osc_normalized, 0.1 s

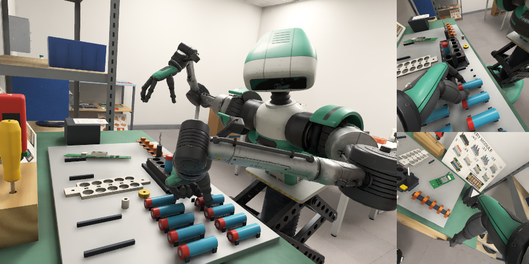R 421 -308 185, 0 0 -100, 100 0 0, 96, tips 15 -12 123, 21 106 124, 4 106 125, -13 107 122, -28 104 102. L 509 172 33, -50 4 -87, -1 100 5, 6, tips 15 -32 124, 15 -62 126, 7 -43 69, -10 -40 61, -21 -40 55. Base. Camera 821 587 313, -54 -81 -24, -84 52 13

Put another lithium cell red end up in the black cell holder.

[0.000, 0.000, 0.000, 0.000, 0.000, 0.000, -1.00, 0.000, 0.000, 0.000, 0.000, 0.000, 0.000, 0.000, 0.000, 0.000, 0.000, 0.000, 0.000, 0.000, 0.000, 0.000, -0.003, 0.001, 0.095, 0.000, 0.000, 0.000, 1.00, 0.000, 0.000, 0.000, 0.000, 0.000, 0.000, 0.000, 0.000, -0.007, 0.000, 0.000, -0.006, 0.000, -0.004, -0.008, 0.000, 0.000, 0.000]
